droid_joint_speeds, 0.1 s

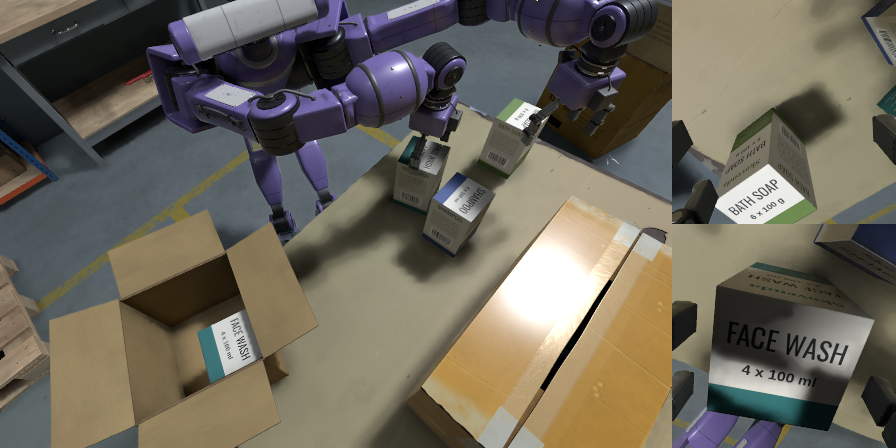R joints 140 6 -74 71 -78 92 -126, 424 324 184, 0 0 -100, 66 -75 0, 128. L joints 123 106 -78 74 101 -104 -3, 540 573 261, 0 0 -100, 0 -100 0, 128. Torso joints 332. Camera 941 -36 842, -52 10 -85, 32 94 -8

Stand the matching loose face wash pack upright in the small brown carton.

[-0.21, -0.05, -0.16, 0.09, -0.17, -0.19, 0.05, 0.00, 0.00, 0.00, 0.00, 0.00, 0.00, 0.00, 0.00, 0.00, 0.000]
